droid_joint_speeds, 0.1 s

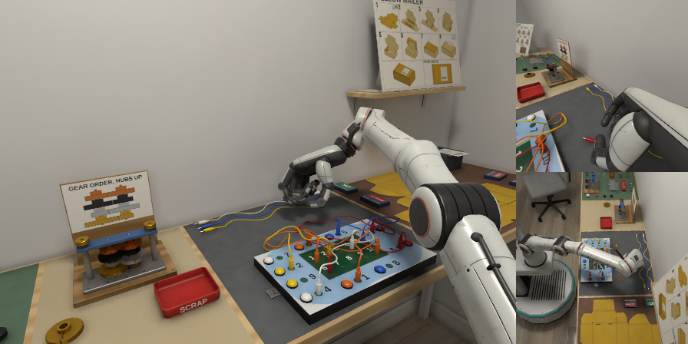R joints 29 54 31 5 121 -88, 719 -151 56, -28 42 -86, 83 55 0, 9, tips 24 45 155, 25 88 157, 9 62 105, -14 57 94, -31 55 85. Torso joints 296. Base. Camera 90 313 419, 84 -44 -31, -48 -88 -3

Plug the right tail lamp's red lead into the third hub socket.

[0.03, -0.19, 0.50, 0.27, -0.44, 0.20, 0.94, 0.000, 0.000, 0.000, 0.000, 0.000, 0.000, 0.000, 0.000, 0.000, 0.000, 0.000, 0.000, 0.000, 0.000, 0.000, 0.000, 0.000, 0.000, 0.00]
